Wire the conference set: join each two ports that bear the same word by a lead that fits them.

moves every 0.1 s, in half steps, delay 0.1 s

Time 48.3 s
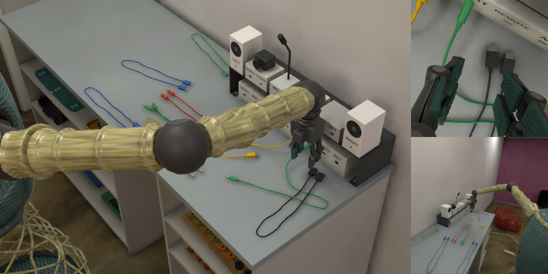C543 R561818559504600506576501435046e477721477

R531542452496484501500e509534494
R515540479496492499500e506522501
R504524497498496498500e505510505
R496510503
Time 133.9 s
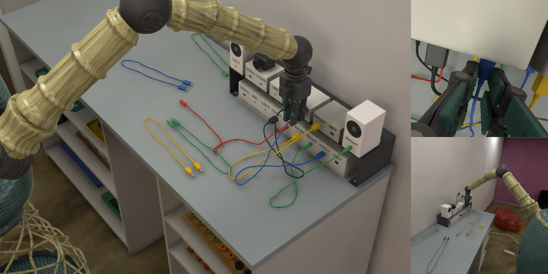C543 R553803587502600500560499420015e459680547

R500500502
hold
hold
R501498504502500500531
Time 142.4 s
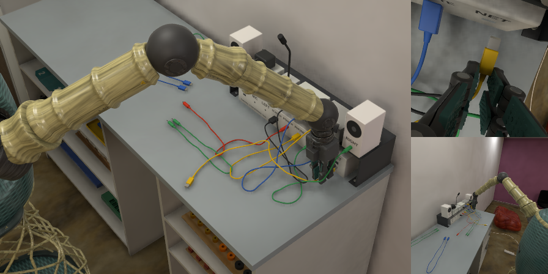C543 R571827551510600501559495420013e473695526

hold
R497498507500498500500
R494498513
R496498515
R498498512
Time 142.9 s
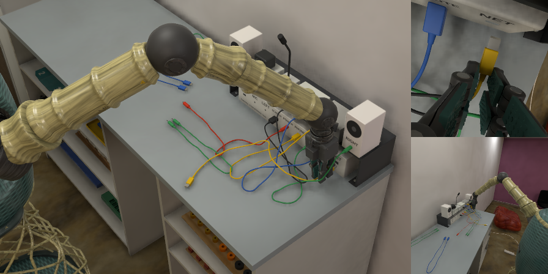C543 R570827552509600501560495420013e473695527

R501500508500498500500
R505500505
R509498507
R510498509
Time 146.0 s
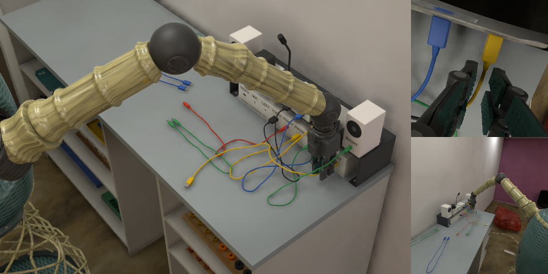C543 R572827555506600498560495420017e474698531

hold
hold
hold
R500498502
R503498504
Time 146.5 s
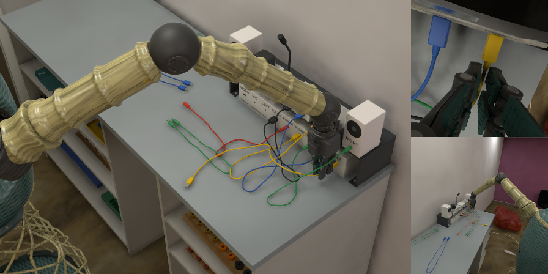C543 R571827554506600498560495420009e474698531

R505498505
R507500507
R510500509
R510498509
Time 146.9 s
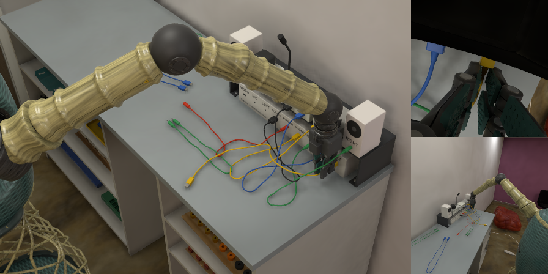C543 R573827555506600498560495420009e474699532

R512498510
R512498512
hold
R510500509502500498500
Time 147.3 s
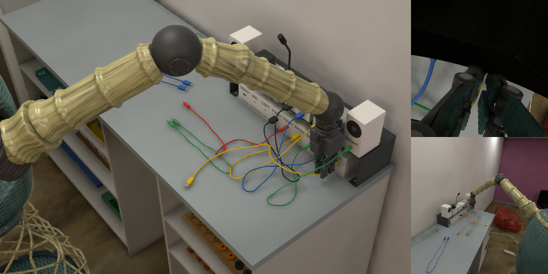C543 R573827555505600497560495420009e475700532

R503500506
R500500502
R500500502
hold
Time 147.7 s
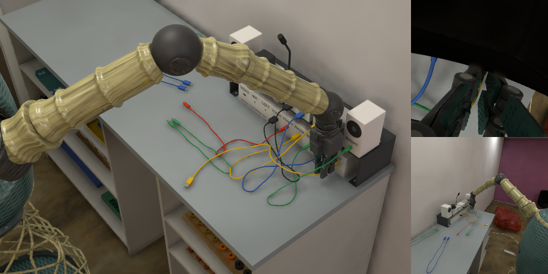C543 R573827555505600498560495420009e475699532

R501498504
hold
R501498504500500498527
hold
hold
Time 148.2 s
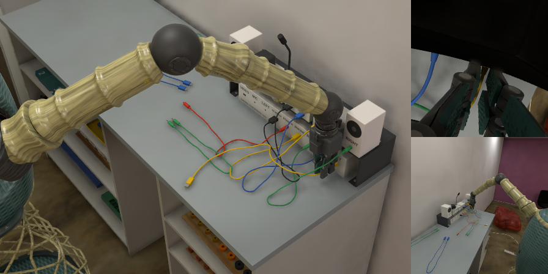C543 R573827555506600497560495420017e474699532

hold
hold
hold
R494490499
R488476498
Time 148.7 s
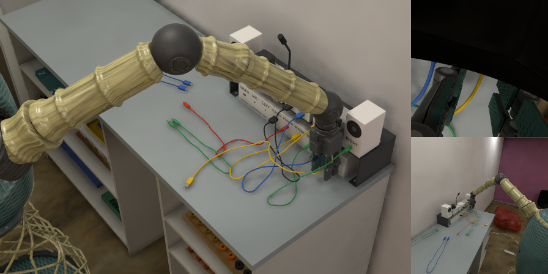C543 R573827556506600498560495420036e474699532

R481454505
R471432519
R467412522500502500500
R471396511500506502500
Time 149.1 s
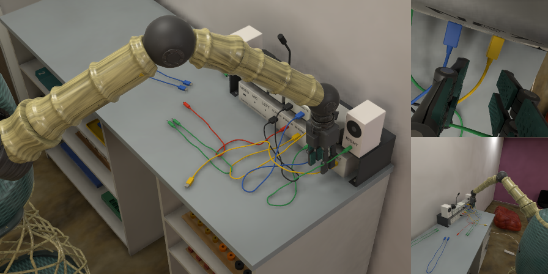C543 R569818557506600498560495420036e470691532

R471388499500516502500
R461392494500528502500e443430497
R441416498500544502500e437430512
R421452501500560502500
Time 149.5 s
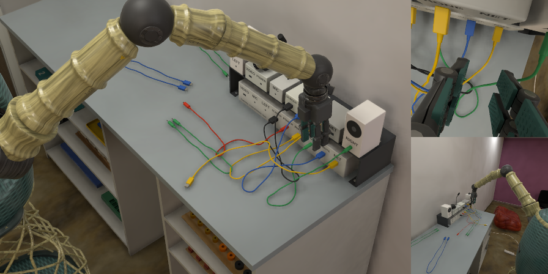C543 R563795558506600498550495414036e459676531

R410484505500570502500
R408504507500572502500
R408512505500572502500
R406514505503574504500
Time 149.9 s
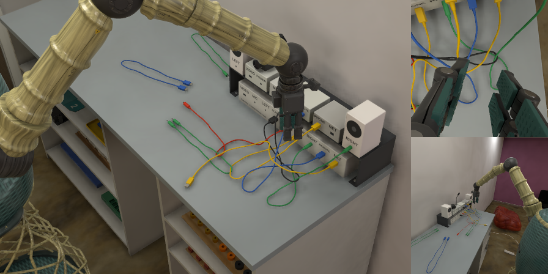C543 R544790559504600496504496400036e444664541

R406514505502572502500
R408512507500572502500
R408512507502572502500
R408514507502572502500
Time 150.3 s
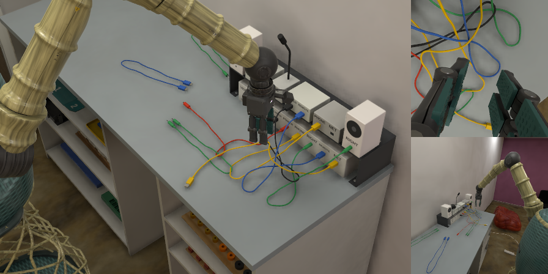C543 R524793560501600496451497413036e431658555

R408514505502572502500
R408512505500570502500
R408512507500570502500
R408514507502572500500
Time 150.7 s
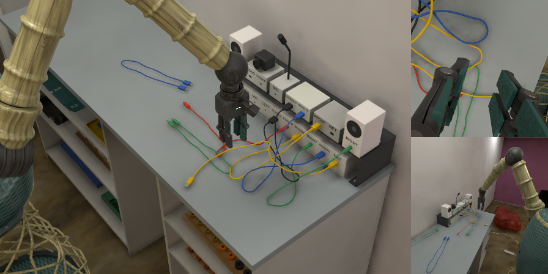C543 R504796562500600498413498451036e417655568

R410520507502572500500
R414530504500570500500
R424554504500568500500
R438582506502562500500
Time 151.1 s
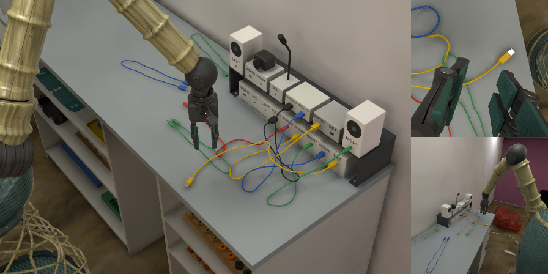C543 R484800563500600499400500503036e403655581

R460596503502550500500
R482596499500534500500
R494580501500520502500
R498554500500510500500
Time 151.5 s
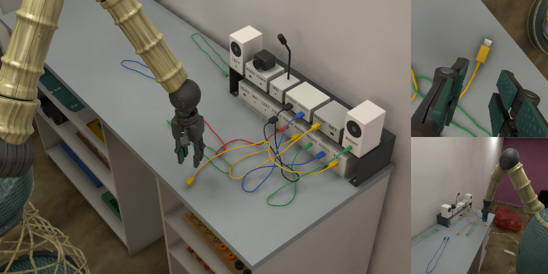C543 R475820564500600499409500540036e411663588

R500528500500504500500
R498510500500502500500
hold
R500498500
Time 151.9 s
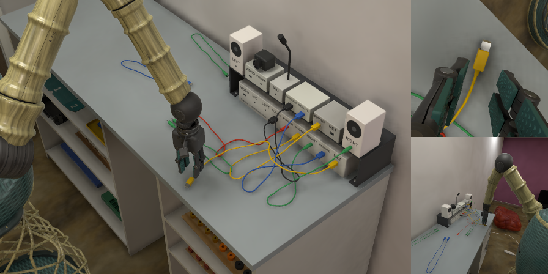C543 R475828564499600499411500545036e418666588

hold
hold
R504514499502500500487
R506526497502502500500
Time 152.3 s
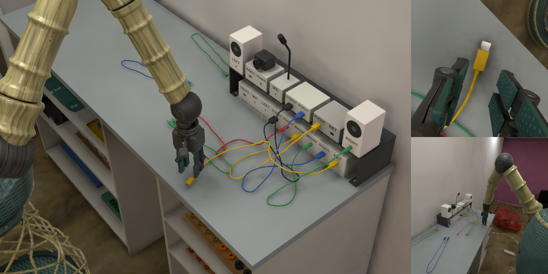C543 R475827564499600499411500545036e418666588

R506532497
R504528499
R500522500
R500516500500500498500
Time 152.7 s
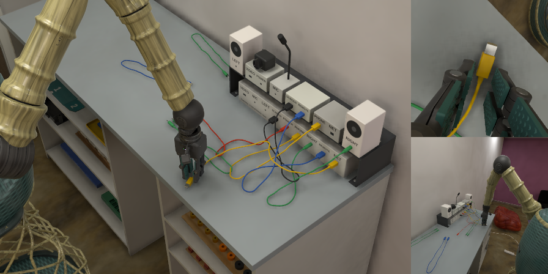C543 R476834563499600500411499546023e425669586

R500510500
hold
hold
R500504500500500500477
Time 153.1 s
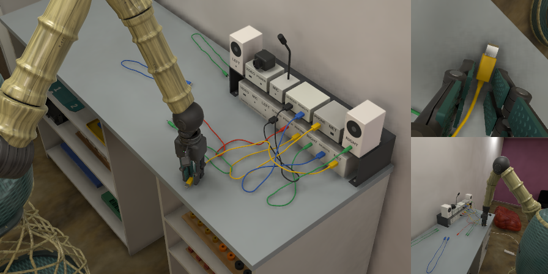C543 R476836563500600500411500546023e427670585

hold
hold
hold
hold
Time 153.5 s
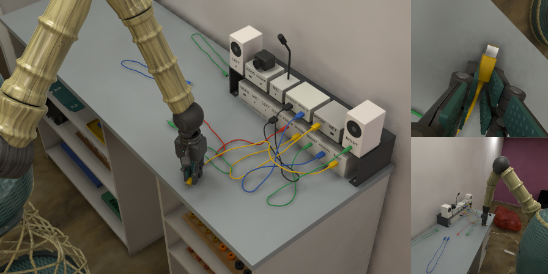C543 R476836563500600500411500546013e427670585

hold
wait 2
R500486500
R502466500500498500500
R510438498500490500500
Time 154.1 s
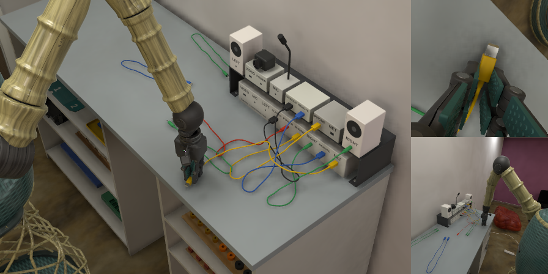C543 R476834563500600500411500546013e426669585

R518416499500484500500
R526400500500478500500
R534392498500470500500
R546394496498458500500
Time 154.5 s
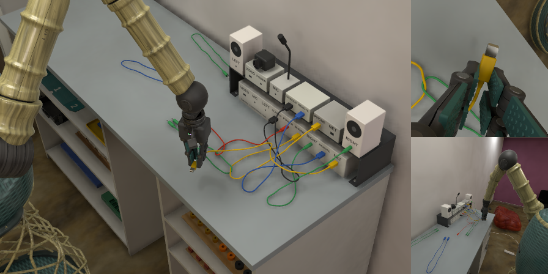C543 R481815563500600500406500533013e413662586

R560406494498448500500
R572432492500440500500
R581456489500432500500
R584478490500430498500
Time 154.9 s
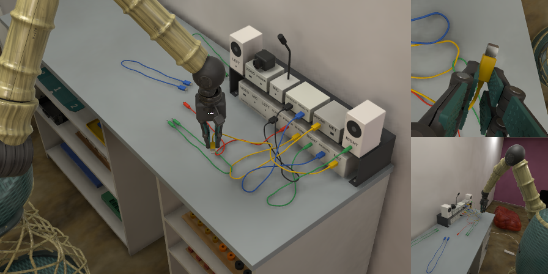C543 R494797562500600500400500493013e408655578

R582492491500430498500
R582498491500430498500
R582500491500430498500
R582500491500430498500
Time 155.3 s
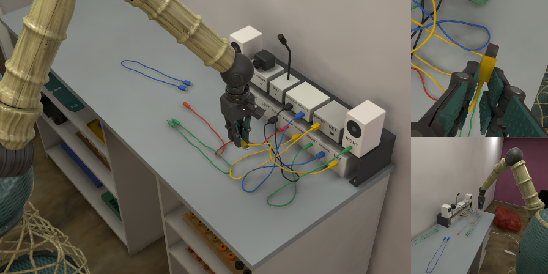C543 R512795559500600500418500443013e422655563

R580498491500430498500
R580498491500430498500
R579500489500430498500
R582502491500430498500
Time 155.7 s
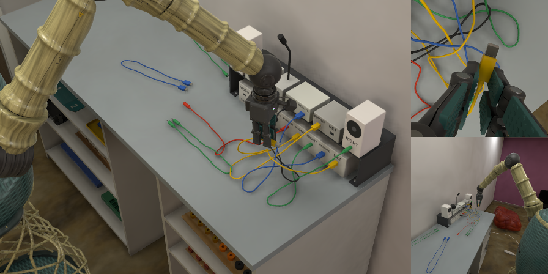C543 R530795557501600500459500409013e436659548

R582500491500430498500
R578500491500432498500
R574504494500436500500
R571508500500440500500
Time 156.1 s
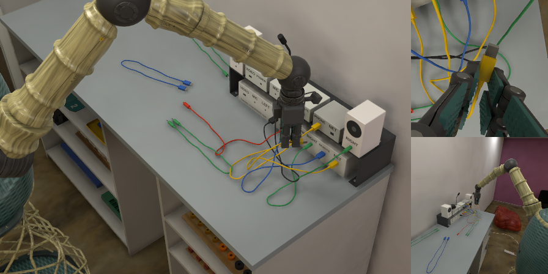C543 R548795554501600500510500400013e449667534

R568512505500442498500
R563520512500448498500
R554524518502456498500
R540524520502468498500
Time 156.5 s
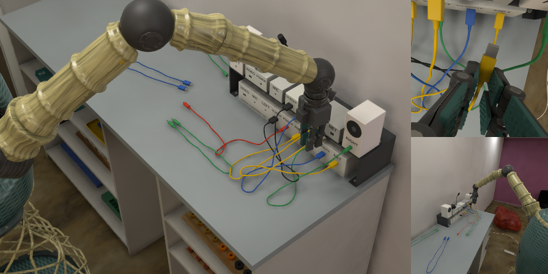C543 R563799555500600500549500413013e461678527

R523520516500480498500
R510510511500490498500
hold
hold
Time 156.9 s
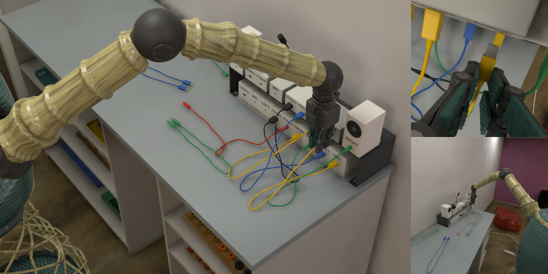C543 R568803558501600501561500420013e466685526

hold
hold
hold
R496498503
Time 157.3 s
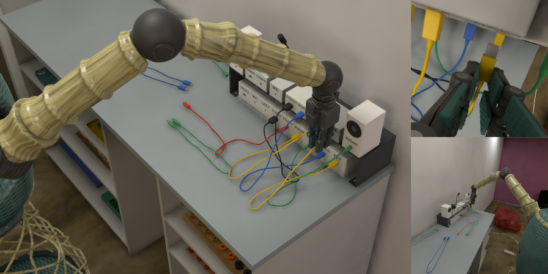C543 R567802558501600501561500420013e466685526

hold
hold
R498498502
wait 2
R499498506
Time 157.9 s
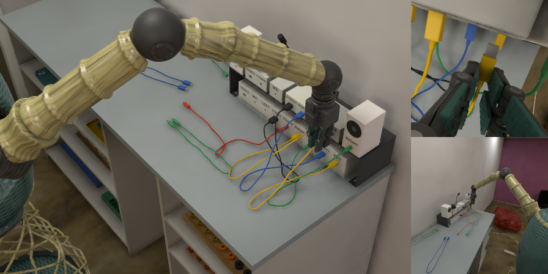C543 R567802558501600501560500420013e466685527

R498498511
R500500512
R500500510500498500500
R501498508
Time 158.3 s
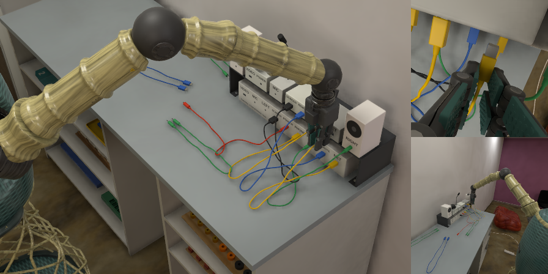C543 R567803560501600501561500420013e466685528

R505498507500500500500
R507498507
R508498509
R505498505
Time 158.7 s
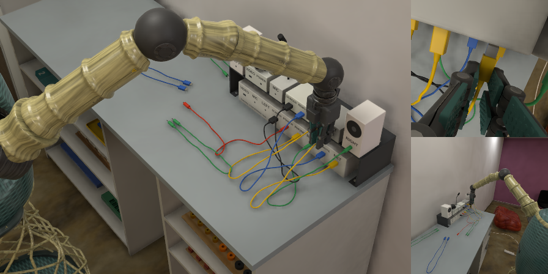C543 R569802562501600501561500421013e467687529

hold
R500496502
hold
R500496502
R507496507
R512496512
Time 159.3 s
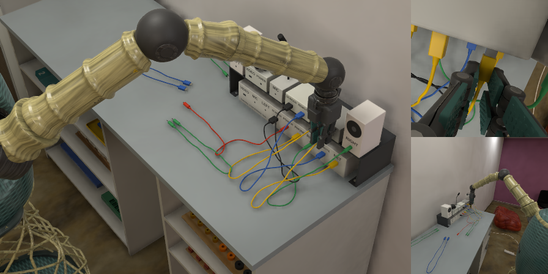C543 R569803562500600500561500421013e468688530

R517496515
R516496514
R512496510
hold
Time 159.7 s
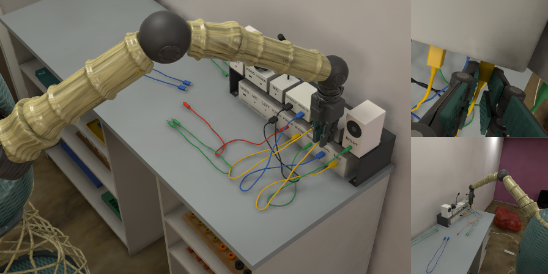C543 R571803564500600500561500421013e469690531

R507496505
R502496502
R500496500
hold
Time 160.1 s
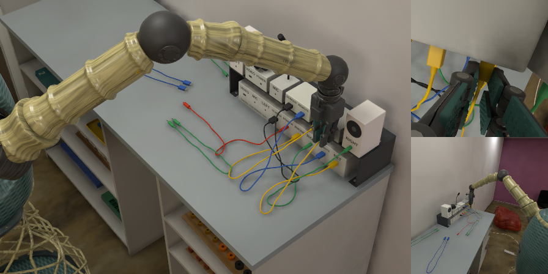C543 R571803564500600500561500421013e469690531

hold
R501496504500500498533
hold
hold
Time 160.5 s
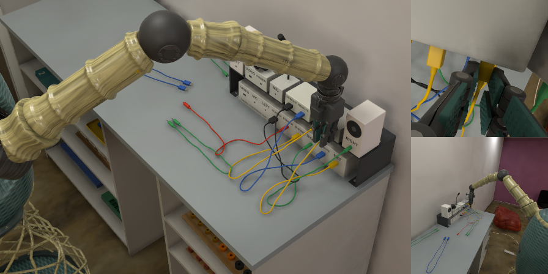C543 R572803564500600500561500421019e469690531

hold
R495490497
R489476492
R466464493500494500500
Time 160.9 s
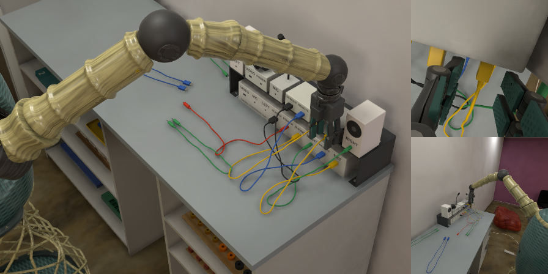C543 R571802564501600500561500421046e468689531

R437458500500484500500
R412464519502472500500
R397480541502462500500
R394494558500458500500
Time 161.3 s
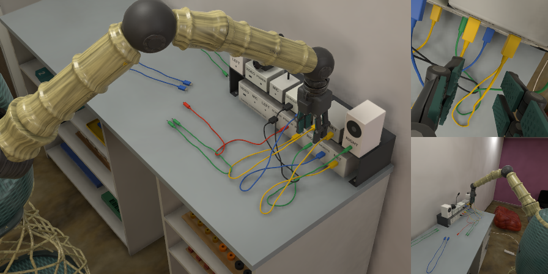C543 R559795564501600501570500428046e460678526

R395500564500456500500
R395500566500456500500
R393498564500456502500
R393500564500456502500
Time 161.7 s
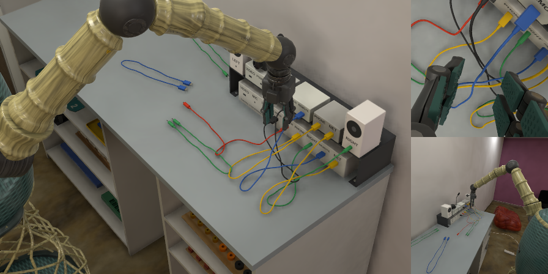C543 R537794578502600502589499454046e450667526

R395502566502456502500
R395500566502456502500
R395500564500456502500
R395500564500456502500
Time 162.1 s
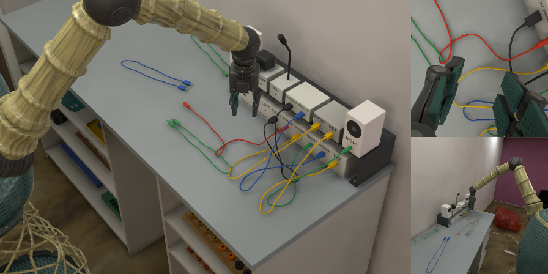C543 R514794592501600503599500486046e443661527

R395500566502456502500
R395502564502456502500
R395502564502456502500
R397512564502456502500
